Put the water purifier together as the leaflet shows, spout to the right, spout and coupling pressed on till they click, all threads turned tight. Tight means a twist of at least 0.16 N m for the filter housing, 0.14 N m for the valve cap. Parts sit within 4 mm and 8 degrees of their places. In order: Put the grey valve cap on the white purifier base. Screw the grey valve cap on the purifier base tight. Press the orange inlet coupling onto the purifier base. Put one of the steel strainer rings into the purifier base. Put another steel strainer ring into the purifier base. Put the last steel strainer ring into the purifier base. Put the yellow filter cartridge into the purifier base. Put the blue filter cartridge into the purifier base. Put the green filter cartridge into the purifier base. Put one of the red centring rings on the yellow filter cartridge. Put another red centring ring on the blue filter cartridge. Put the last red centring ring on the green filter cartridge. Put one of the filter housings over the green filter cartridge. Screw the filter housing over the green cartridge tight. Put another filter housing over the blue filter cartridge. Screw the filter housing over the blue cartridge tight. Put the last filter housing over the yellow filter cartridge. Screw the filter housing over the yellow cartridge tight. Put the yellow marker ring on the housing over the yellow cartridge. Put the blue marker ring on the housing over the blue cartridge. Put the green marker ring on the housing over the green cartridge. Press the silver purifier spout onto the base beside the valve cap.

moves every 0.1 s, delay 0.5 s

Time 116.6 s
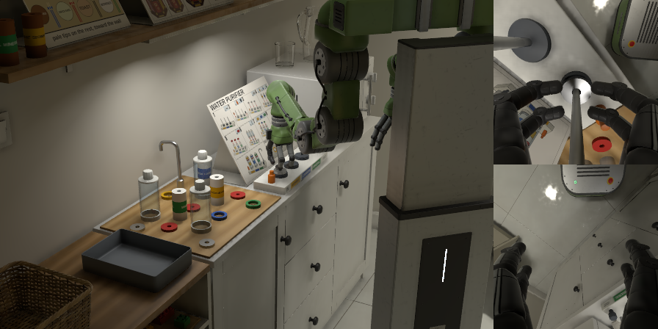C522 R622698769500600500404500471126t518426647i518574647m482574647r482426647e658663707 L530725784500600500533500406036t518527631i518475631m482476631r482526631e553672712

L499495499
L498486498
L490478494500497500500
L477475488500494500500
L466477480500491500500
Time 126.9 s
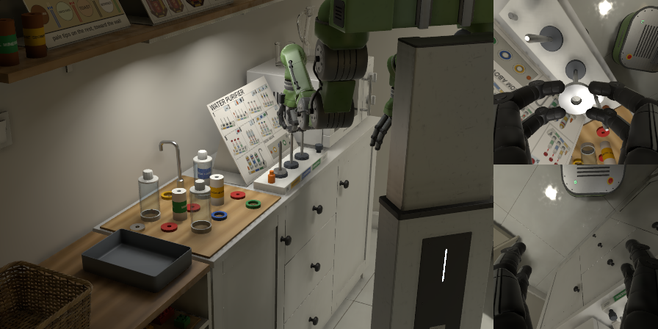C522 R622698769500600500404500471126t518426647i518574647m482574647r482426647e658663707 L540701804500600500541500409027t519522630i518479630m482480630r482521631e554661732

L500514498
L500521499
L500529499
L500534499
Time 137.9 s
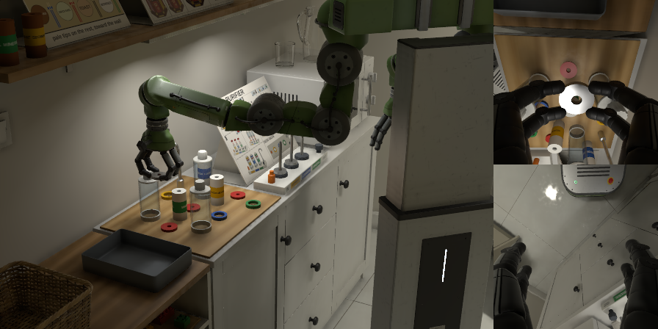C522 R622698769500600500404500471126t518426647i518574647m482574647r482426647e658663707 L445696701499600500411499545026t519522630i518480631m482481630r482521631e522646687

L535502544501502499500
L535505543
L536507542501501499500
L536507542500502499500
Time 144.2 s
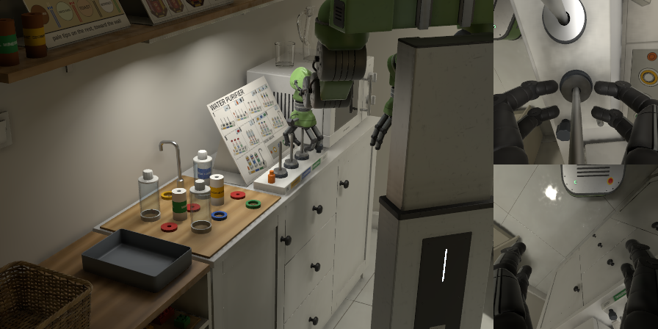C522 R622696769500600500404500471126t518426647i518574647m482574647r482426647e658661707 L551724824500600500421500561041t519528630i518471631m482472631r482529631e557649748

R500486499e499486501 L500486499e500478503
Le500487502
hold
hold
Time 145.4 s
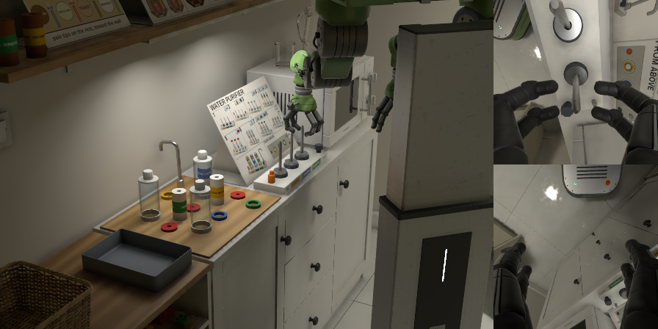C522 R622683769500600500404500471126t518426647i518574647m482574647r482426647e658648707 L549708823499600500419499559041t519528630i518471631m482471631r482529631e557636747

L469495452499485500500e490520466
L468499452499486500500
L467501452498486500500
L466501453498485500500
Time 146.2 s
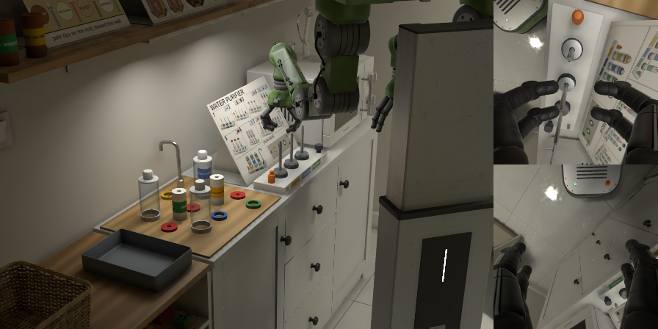C522 R622683769500600500404500471126t518426647i518574647m482574647r482426647e658648707 L526698788500600501402499522040t519528630i518472630m482471631r482528630e551652718

L464501455498486500500
L463502456499487500500
L461505457499487501500
L460509460499488501500
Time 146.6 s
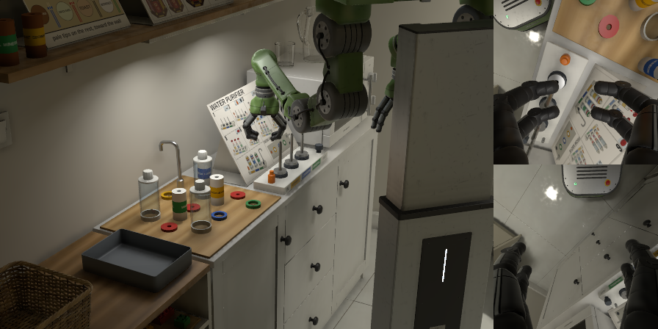C522 R622683769500600500404500471126t518426647i518574647m482574647r482426647e658648707 L511698769500600501400500500040t519528630i518472630m482471631r482528630e549655705

L461515467499490500500
L462518474500492500500
L470517484500495501500
L480514492
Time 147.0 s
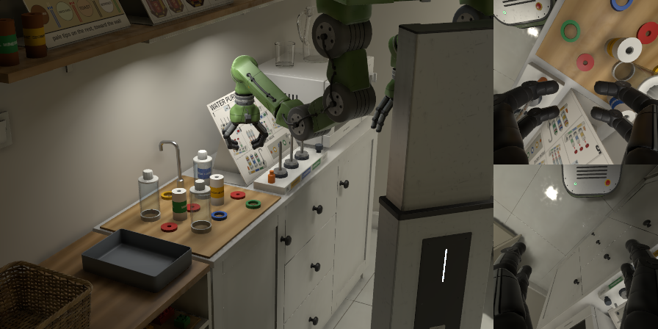C522 R622683769500600500404500471126t518426647i518574647m482574647r482426647e658648707 L497699752500600501402500483040t519528630i518472630m482471631r482528630e547657697

L491507497
hold
hold
L501499499
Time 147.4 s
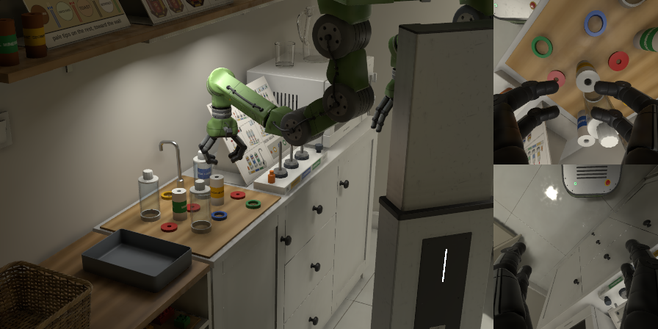C522 R622683769500600500404500471126t518426647i518574647m482574647r482426647e658648707 L481707741500600500404501471040t519528630i518472630m482471631r482528630e541659695

L501501499
L501508499
L501515500
L502520500500499500500
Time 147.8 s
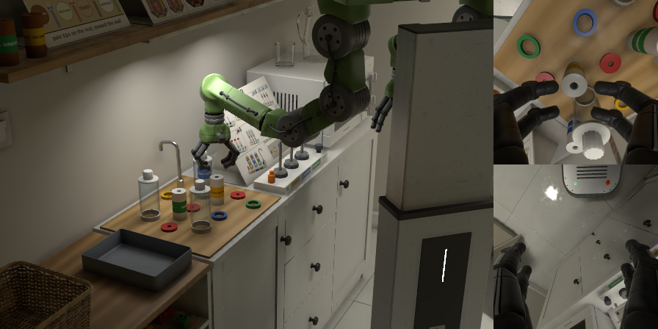C522 R622683769500600500404500471126t518426647i518574647m482574647r482426647e658648707 L479708741500600500404500471040t519528630i518472630m482471631r482528630e540659695

L502522499t499497500i500502500m500503500r500498500
L502521499t499495500i500505500m500505500r500495500
L501515499m500505500
L501508499t500497500i500505500m500505500r500496500
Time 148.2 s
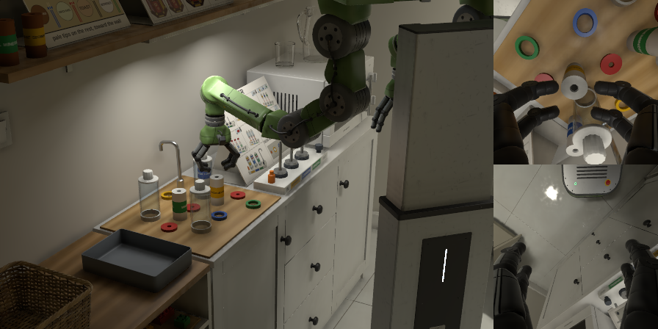C522 R622683769500600500404500471126t518426647i518574647m482574647r482426647e658648707 L479713741500600500404500471040t519528630i518472630m482471631r482528630e540661695

Li500505500m500505500r500496500
Lt500498500i500505500m500505500r500496500
Lt500497500i500505500m500505500r500496500
Lt500501500i500501500m500501500r500500501
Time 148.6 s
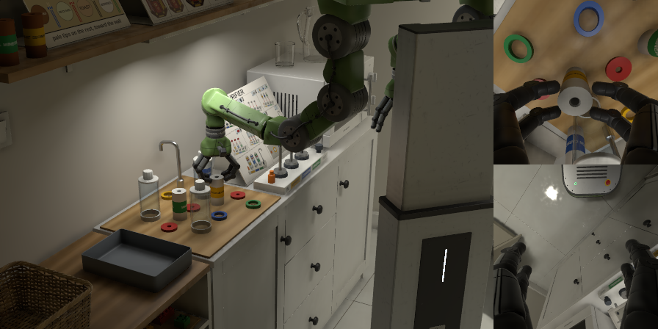C522 R622683769500600500404500471126t518426647i518574647m482574647r482426647e658648707 L479721741500600500405500470032t518524630i518476630m482475631r482524630e541663695

L500498499t500498499i500505498m500506497r500494498
L500492499t500494497i500511494m500511494r500489494
L501485500t500491496i500514492m500515492r500484492
L501483500
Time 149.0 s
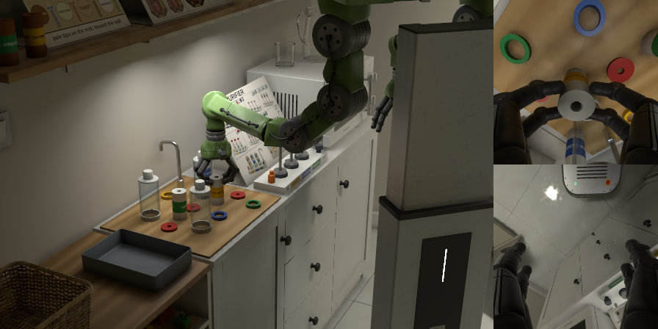C522 R622683769500600500404500471126t518426647i518574647m482574647r482426647e658648707 L480722741500600500405500470026t518522630i518480631m482479631r482521631e541664694

L501484500
L501490499
L501496499
hold
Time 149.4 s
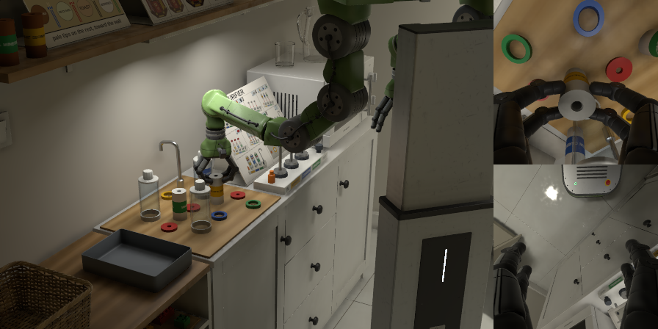C522 R622683769500600500404500471126t518426647i518574647m482574647r482426647e658648707 L479718741500600500405500470026t518523630i518481631m482480631r482521631e541663694

hold
hold
hold
hold
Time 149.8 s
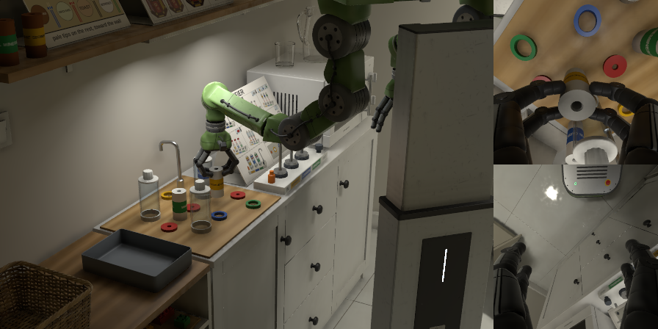C522 R622683769500600500404500471126t518426647i518574647m482574647r482426647e658648707 L480715741500600500405500470026t518523630i518480631m482480631r482521631e541662695

L502498499
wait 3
L508492500500498500500
L515483501500496500500
L523473506500496500500
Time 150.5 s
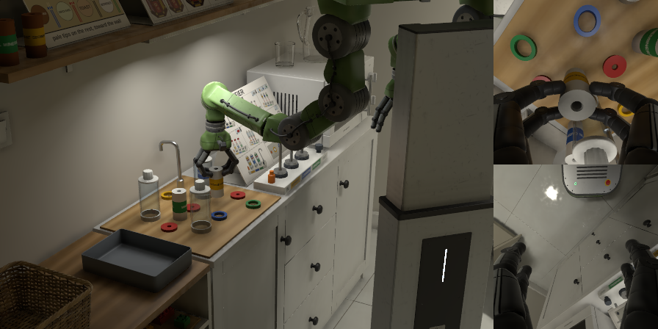C522 R622683769500600500404500471126t518426647i518574647m482574647r482426647e658648707 L480714741500600500405500470026t518523630i518480631m482480631r482521631e541662695

L528466513500496500500
L528463523
L526464531
L524465535499501499500
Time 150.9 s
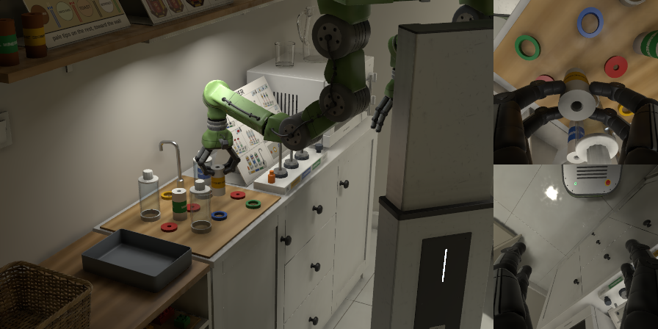C522 R622683769500600500404500471126t518426647i518574647m482574647r482426647e658648707 L482711741499600500405500467026t518523630i518481631m482480631r482521631e543661694

L524465536
L524464536500502499500
L526465534
L528466533
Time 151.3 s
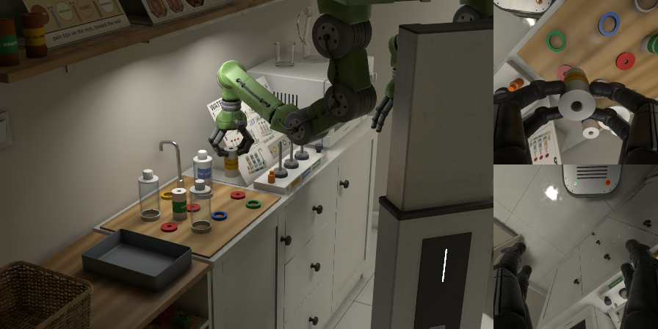C522 R622683769500600500404500471126t518426647i518574647m482574647r482426647e658648707 L495695752499600500407499464026t518523630i518480631m482480631r482521631e545656697

L531471532501502500500
L533482529
L535495525500502499500
L537510519500502499500
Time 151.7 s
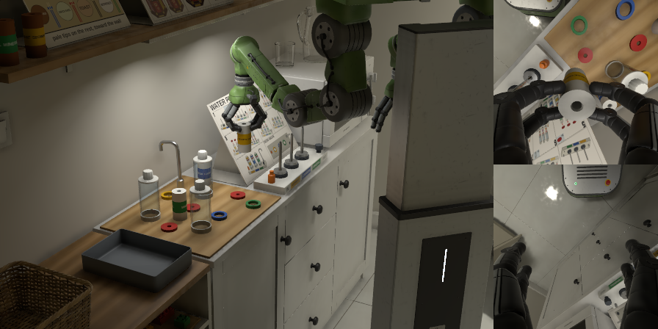C522 R622683769500600500404500471126t518426647i518574647m482574647r482426647e658648707 L505680768499600499406499466026t518523630i518480631m482480631r482521631e544646707

L537520513
L529519507501501500500
L519513503
L510507501
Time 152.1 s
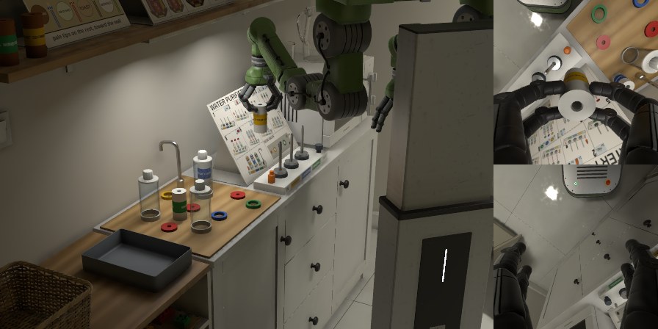C522 R622683769500600500404500471126t518426647i518574647m482574647r482426647e658648707 L519675781500600499405499469026t518523630i518481630m482480631r482521631e547639714

hold
hold
hold
hold
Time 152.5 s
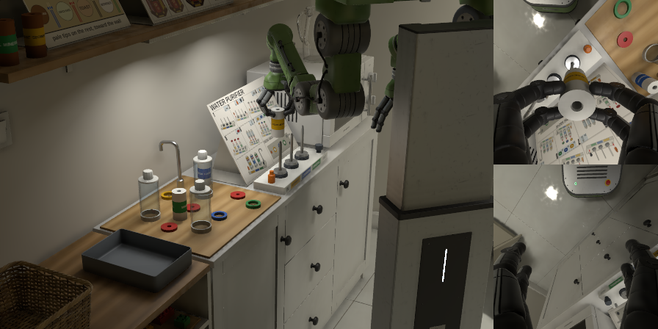C522 R622683769500600500404500471126t518426647i518574647m482574647r482426647e658648707 L529682784499600499405499470026t518523630i518480630m482480631r482521631e552646715

L501505499499501501500
L501511499499501502500
L501512499499500502500
L501511499e501505499
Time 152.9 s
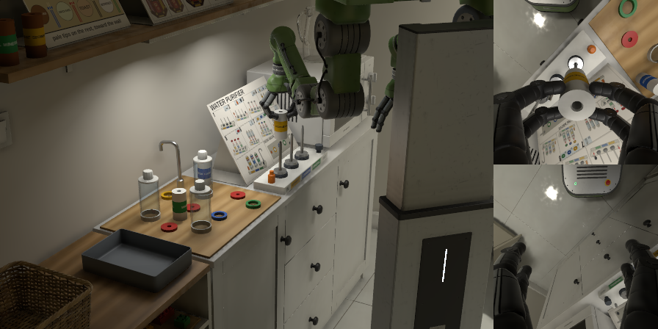C522 R622683769500600500404500471126t518426647i518574647m482574647r482426647e658648707 L530683784500600500405500470026t518523630i518481630m482480631r482521631e552647716

L501515499e501504497
L500521499e501507496
Re500499501 L500528499e501513496
L500535499
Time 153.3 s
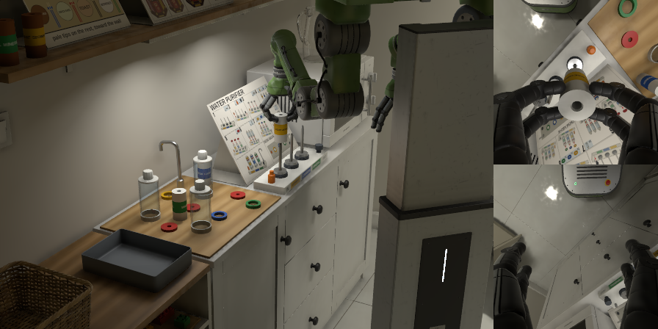C522 R622683769500600500404500471126t518426647i518574647m482574647r482426647e658648707 L530686784498600498404497471026t518523630i518481630m482480631r482521631e553649716

L500535499
L500531499
L501523499m500514493r500484491
L501515499
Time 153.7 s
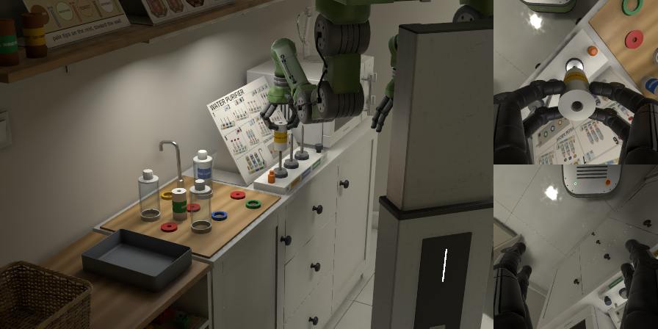C522 R622683769500600500404500471126t518426647i518574647m482574647r482426647e658648707 L530696784498600498404497471026t518522630i518481630m482480631r482521631e553652714

L501507499
hold
hold
hold
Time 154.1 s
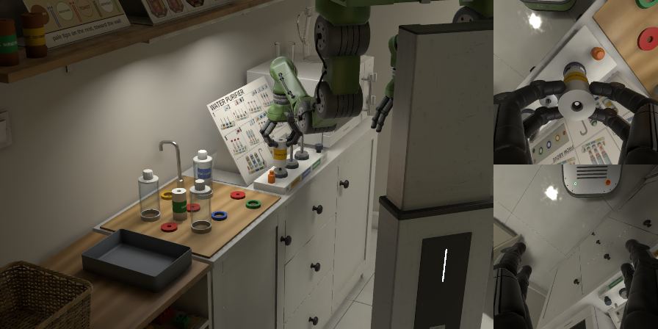C522 R622683769500600500404500471126t518426647i518574647m482574647r482426647e658648707 L530710784498600498404497471026t518522630i518481630m482480631r482521631e554659713

hold
Lt500493497i500511495m500511496r500488494
Lt500498499i500504499m500504499r500496498
Lt500501500i500499500m500499500r500501500
Lt500502500
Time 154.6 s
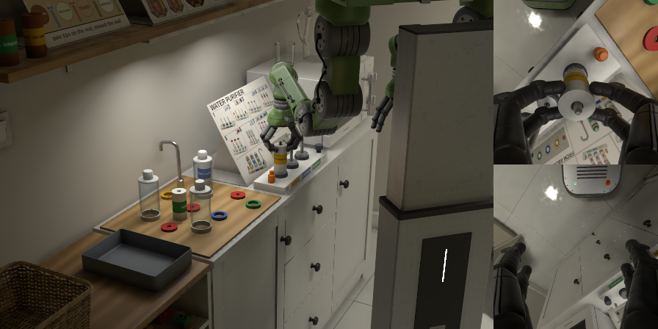C522 R622683769500600500404500471126t518426647i518574647m482574647r482426647e658648707 L530711784497600498404497471029t518524630i518479631m482478631r482523631e554659712

Lt500502500i500497500m500497500r500502500
Lt500503500i500497500m500497500r500503500
Lt500505500i500493500m500493500r500506500
Lt500503500r500505500
Lm500496500r500503500
hold
Li500499500
L500499499
L500498499
L500490499
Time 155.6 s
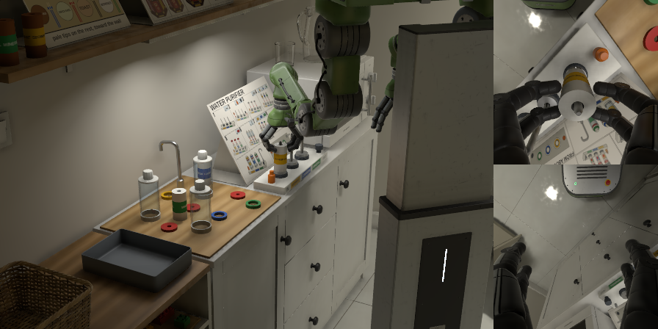C522 R622683769500600500404500471126t518426647i518574647m482574647r482426647e658648707 L530711784497600498404497471039t518528630i518473631m482473631r482528631e554660712

L498481498
L490476497501502499500
L480477495501505499500
L465481490500508499500
L454486485500511499500
L449491481500513499500
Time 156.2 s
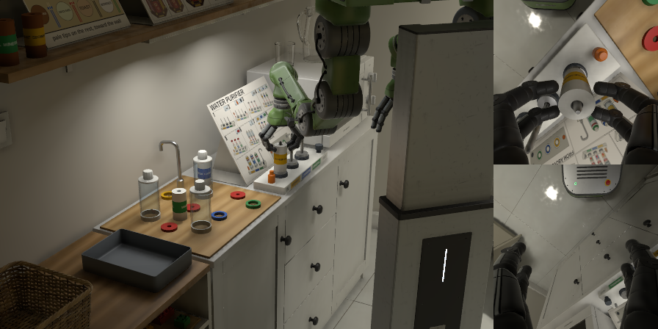C522 R622683769500600500404500471126t518426647i518574647m482574647r482426647e658648707 L530709784497600498404497471040t518528630i518472631m482472631r482528631e554658712

L448497479500514499500
L447502481500515500500
L447506485500516501500
L447510492500517501500
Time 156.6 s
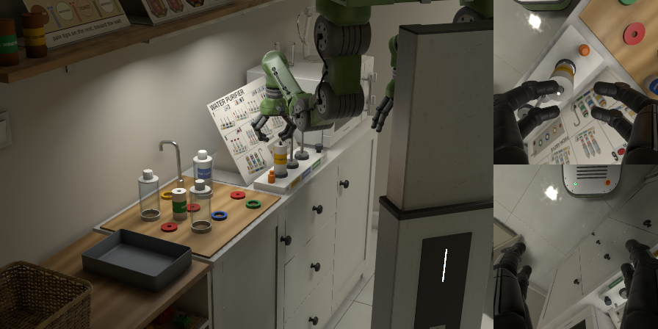C522 R622683769500600500404500471126t518426647i518574647m482574647r482426647e658648707 L519700781499600499402499479040t518528630i518472631m482472631r482528631e548654712

L448514500500517501500
L451516509501517501500
L458516515501515501500
L469511516501511502500
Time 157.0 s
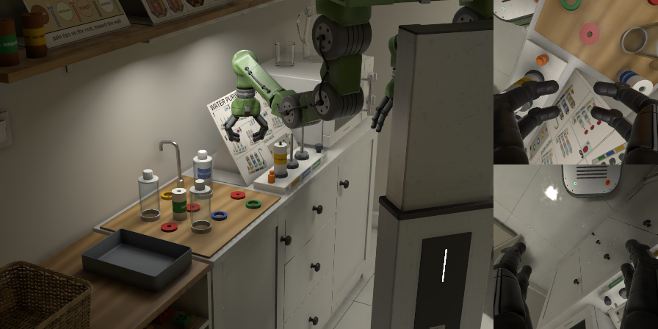C522 R622683769500600500404500471126t518426647i518574647m482574647r482426647e658648707 L496699773501600500400501501040t518528630i518472631m482472631r482528631e538651712

L481506513501507502500
L493502508
L500500503
hold
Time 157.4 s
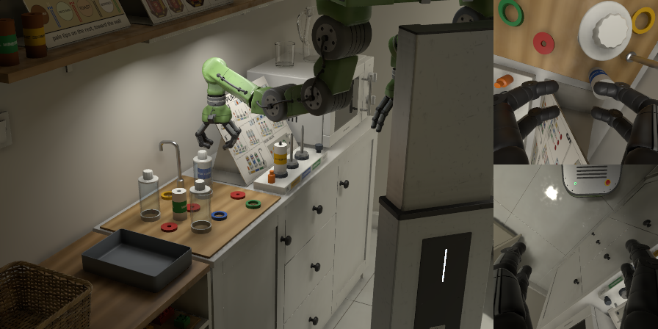C522 R622683769500600500404500471126t518426647i518574647m482574647r482426647e658648707 L474706774501600499403501526040t518528630i518472631m482472631r482528631e525645719

hold
hold
hold
L501499500
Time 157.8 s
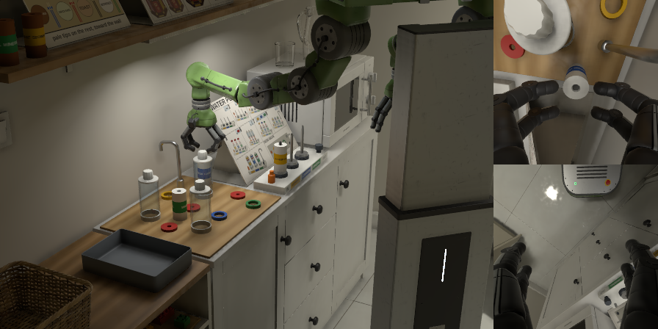C522 R622683769500600500404500471126t518426647i518574647m482574647r482426647e658648707 L466709778501600499406501534040t518528630i518472631m482472631r482528631e520642723

L501499501
hold
hold
hold
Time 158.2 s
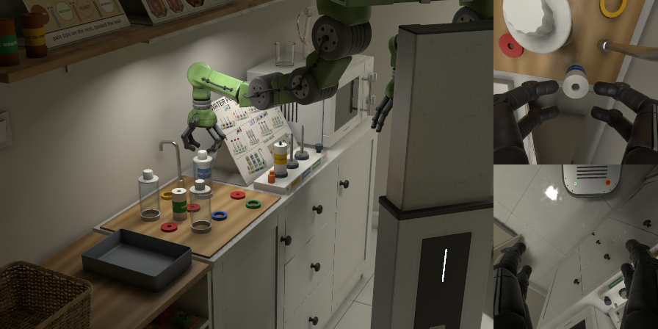C522 R622683769500600500404500471126t518426647i518574647m482574647r482426647e658648707 L467709778500600500406500534040t518528630i518472631m482472631r482528631e520642723

L501507498
L501515498
L502520498
L501521499t500497500i500503500m500503500r500497500
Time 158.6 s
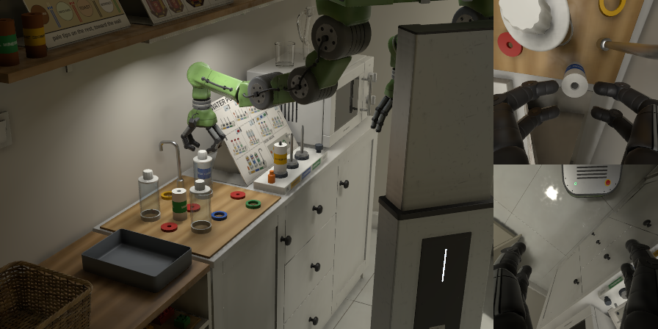C522 R622683769500600500404500471126t518426647i518574647m482574647r482426647e658648707 L467709779500600500406500534040t518528630i518472631m482472631r482528631e520642723

L501519499t500495500i500505500m500505500r500495500e498497503
L501514499i500505500m500505500r500495500e498496502
L501507499t500497500i500505500m500505500r500495500e499499501
L502503499i500505500m500505500r500495500e500501500
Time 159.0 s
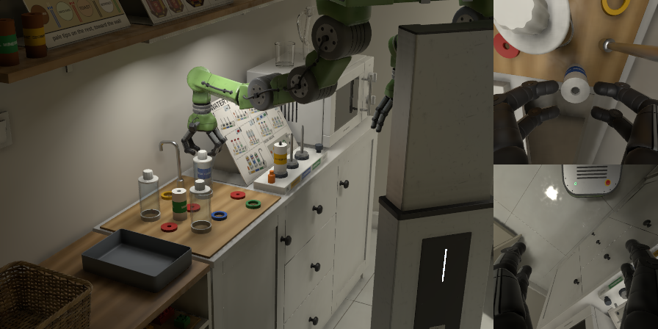C522 R622683769500600500404500471126t518426647i518574647m482574647r482426647e658648707 L467715778500600500406500534040t518528630i518472631m482472631r482528631e520643723

Lt500498500i500505500m500505500r500495500e500500500
Lt500497500i500500499m500501500r500500499
Lt500497500r500500499
L501498499t500500499i500503498m500504498r500496498
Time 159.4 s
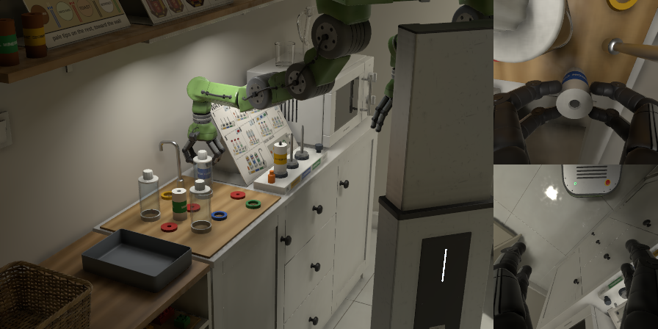C522 R622683769500600500404500471126t518426647i518574647m482574647r482426647e658648707 L467722778500600500406500534029t518523630i518478631m482478631r482523631e519642724

L501491499t500497498i500510496m500510495r500490496
L501485499t500495497i500513495m500513494r500487495
L502482499
L502484499i500511496
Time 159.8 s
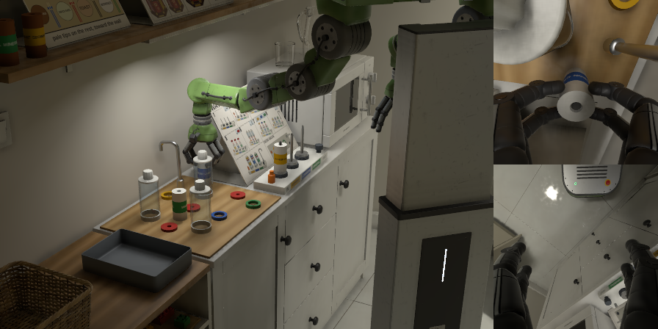C522 R622683769500600500404500471126t518426647i518574647m482574647r482426647e658648707 L467722778500600500406500534026t518521631i518478630m482479631r482522631e519643724

L501489499r500486494
Lt500493496i500513494m500514493r500485493
L501499499t500492495i500514493m500515492r500483492
Lt500491495i500515493m500516492
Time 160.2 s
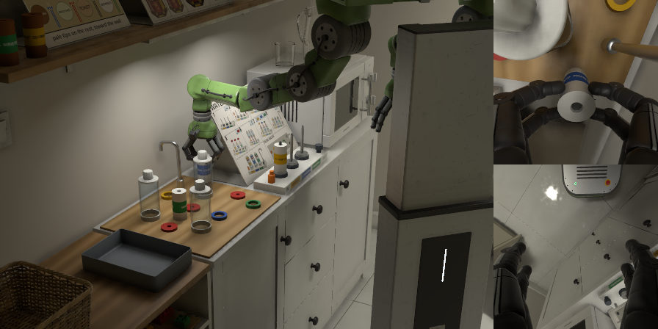C522 R622683769500600500404500471126t518426647i518574647m482574647r482426647e658648707 L467717778500600500406500534025t518521630i518480630m482480631r482522631e520643723

hold
hold
hold
L502498498
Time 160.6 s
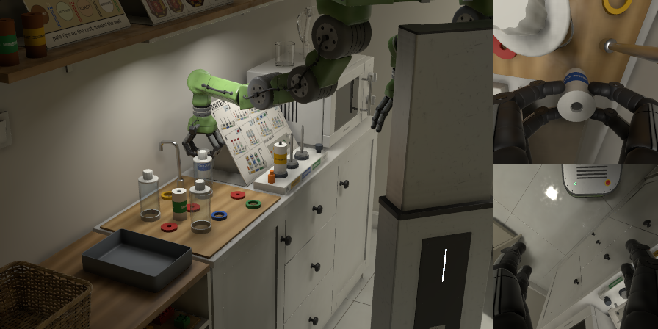C522 R622683769500600500404500471126t518426647i518574647m482574647r482426647e658648707 L467715778500600500406500534025t518521630i518480630m482480631r482522631e520642723

hold
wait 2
L506491495
L511483491500499500500
L519474486500498500500
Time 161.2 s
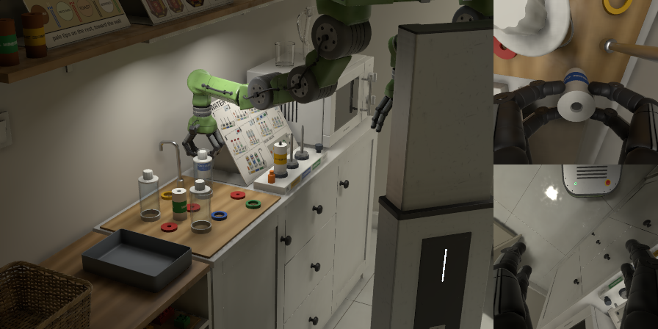C522 R622683769500600500404500471126t518426647i518574647m482574647r482426647e658648707 L467715778500600500406500534025t518521630i518480630m482480631r482522631e520642723

L526466484500497500500
L532462485500497500500
L535461489499497499500
L538463496499497499500
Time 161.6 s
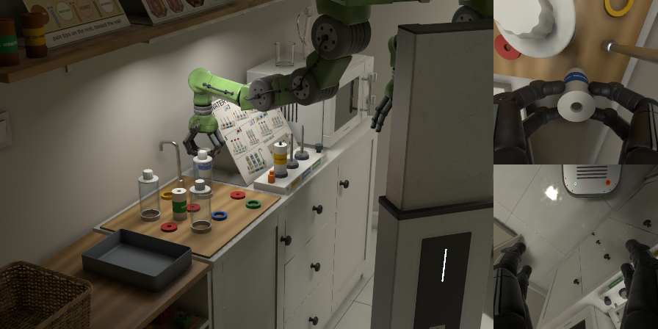C522 R622683769500600500404500471126t518426647i518574647m482574647r482426647e658648707 L469712776500600500406500534025t518521630i518480630m482480631r482522631e523644720

L541467504499498499500
L543473513
L543478521
L544485527499501499500
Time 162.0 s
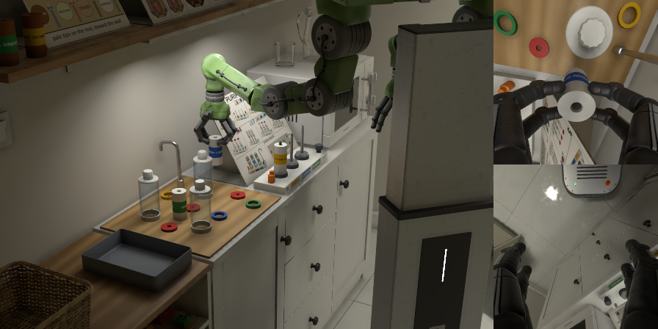C522 R622683769500600500404500471126t518426647i518574647m482574647r482426647e658648707 L481696771499600501404499529025t518521630i518480630m482480631r482522631e532646713

L544490530500502499500
L544494530500503499500
L544496529500503499500
L545498527500502499500
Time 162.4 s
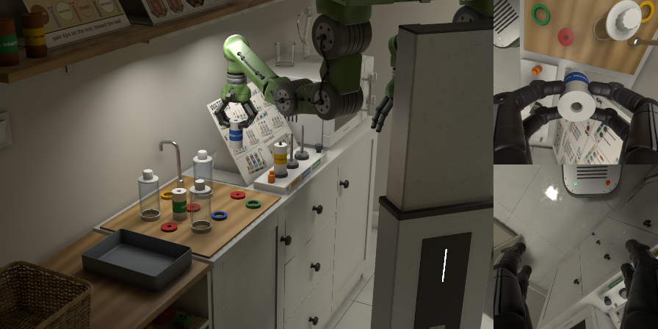C522 R622683769500600500404500471126t518426647i518574647m482574647r482426647e658648707 L501684778499600500404499528025t518521630i518480630m482480631r482522631e540643714

L545499526501502499500
L543500524501502500500
L539500521501502500500
L531500516
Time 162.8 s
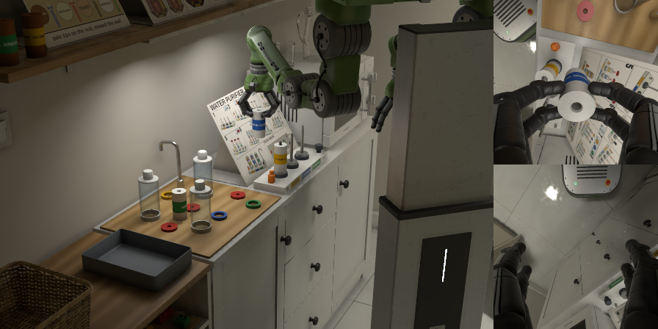C522 R622683769500600500404500471126t518426647i518574647m482574647r482426647e658648707 L519682791500600499405500532025t518521630i518480630m482480631r482522631e546641721

L521499510
L510499504
Lt500494496i500510496m500512494r500488495
hold
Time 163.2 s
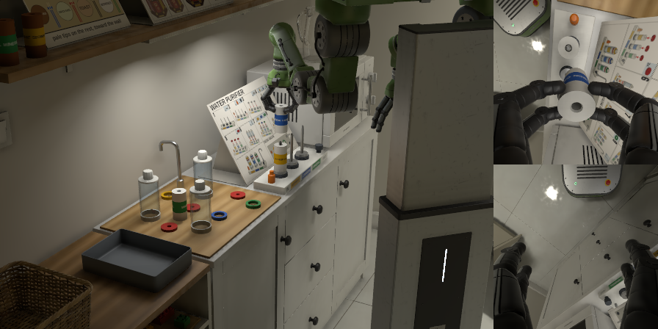C522 R622683769500600500404500471126t518426647i518574647m482574647r482426647e658648707 L535682801499600500406500534025t518521630i518480630m482480631r482522631e552640729

Lr500487495
hold
hold
L500500499
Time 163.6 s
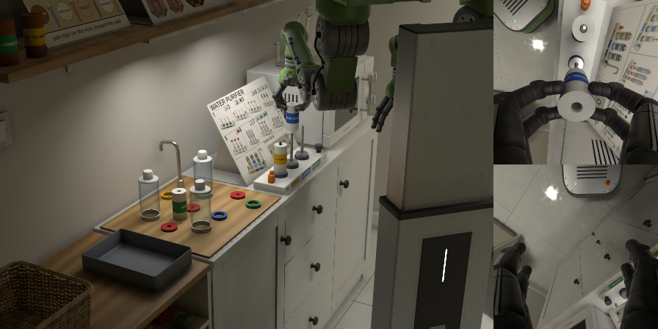C522 R622683769500600500404500471126t518426647i518574647m482574647r482426647e658648707 L541683804500600500406500534025t518521630i518480630m482480631r482522631e554640731

L499500499
hold
hold
hold
L501505499
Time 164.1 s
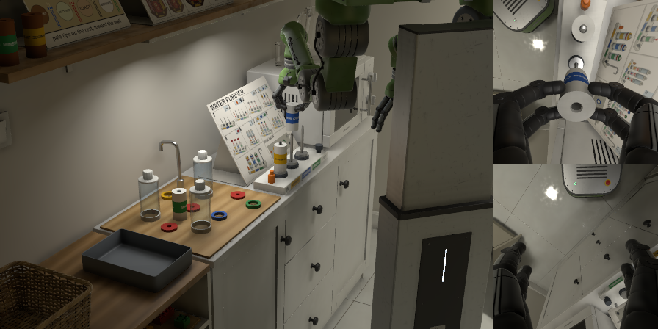C522 R622683769500600500404500471126t518426647i518574647m482574647r482426647e658648707 L540683804500600500406500534025t518521630i518480630m482480631r482522631e554640731

L501511499
L501512498
L500511499501500500500
L500515499
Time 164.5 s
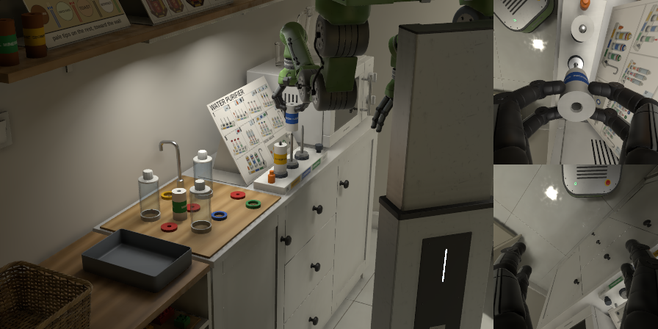C522 R622683769500600500404500471126t518426647i518574647m482574647r482426647e658648707 L540683804500600500406500534025t518521630i518480630m482480631r482522631e554640731

L500520499
L500529498
L501535498
L500535499t500492495i500512495m500514492r500485493
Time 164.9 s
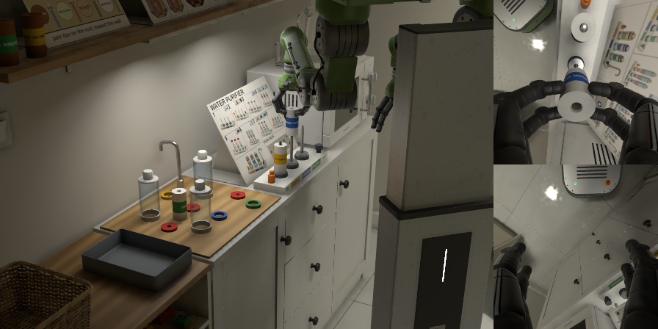C522 R622683769500600500404500471126t518426647i518574647m482574647r482426647e658648707 L540688804500600500406500534025t518521630i518480630m482480631r482522631e554643730

L500531499i500514494m500515491r500484492
L500523499t500491495m500516491r500483492
L501515499
L501506499
